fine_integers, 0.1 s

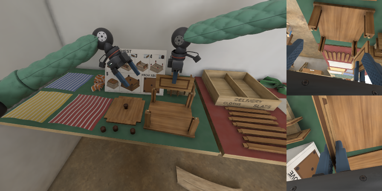R 686 -248 180, 0 0 -100, -94 34 0, 7. L 659 -25 225, -31 -55 -78, 88 -48 0, 110. Camera 149 -12 503, 79 -10 -60, -13 -99 0
68615,-24836,17977,18093,-25652,-42,733,65912,-2514,22459,23081,13654,-8181,11000

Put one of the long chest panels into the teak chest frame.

68558,-24707,17705,18080,-25661,-35,0,65930,-2487,22442,23079,13655,-8187,11000
